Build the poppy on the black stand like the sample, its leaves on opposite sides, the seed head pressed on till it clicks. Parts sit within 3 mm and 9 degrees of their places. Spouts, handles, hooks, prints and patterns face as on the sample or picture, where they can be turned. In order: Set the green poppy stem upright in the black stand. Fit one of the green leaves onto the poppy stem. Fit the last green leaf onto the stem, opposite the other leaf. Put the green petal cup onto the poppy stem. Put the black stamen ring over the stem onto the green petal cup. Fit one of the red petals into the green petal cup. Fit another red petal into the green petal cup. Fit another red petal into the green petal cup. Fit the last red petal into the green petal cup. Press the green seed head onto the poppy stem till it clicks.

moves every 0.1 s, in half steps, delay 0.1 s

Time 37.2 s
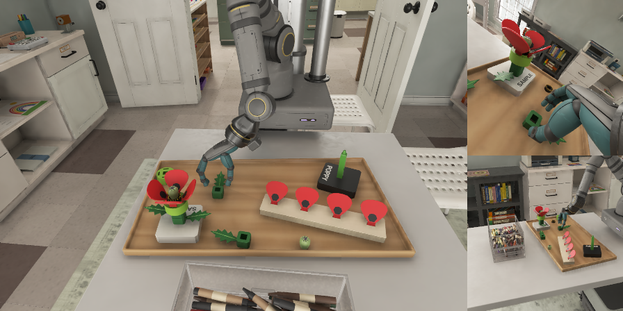C536 R481615382498597475400500509041t513513604i517566605m503566605e500506435

R499528492t500504500i500495500m500495500
R500518496t500503500i500495500m500495500
Rt500504500i500496500m500495500
Ri500496500m500495500
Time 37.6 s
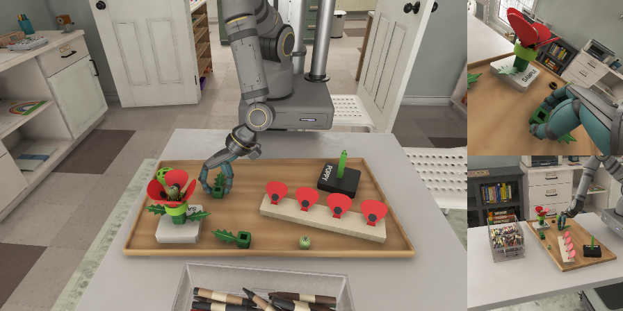C536 R481620380498597475400500509031t513517604i517561605m503560605e497510432

Rt500504500i500496500m500495500
Rt500499500i500496500m501500500
Ri500495500m500501500
Rt500505499i500498499m500498499
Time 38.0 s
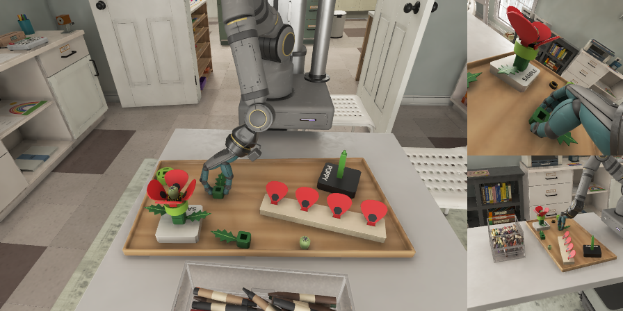C536 R481620380498597475400500510025t513518605i517557605m503556605e497510432

Rt501512498i500496499m500496499
Rt501517496i500494498m500494498
Rt501514497
Rt501514497i500492498
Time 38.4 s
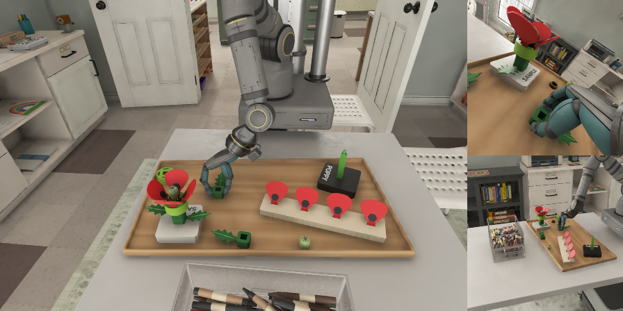C536 R481620380498597475400500510023t513520604i517556605m503556605e497510432

hold
hold
R502494499
R511482500500502500500
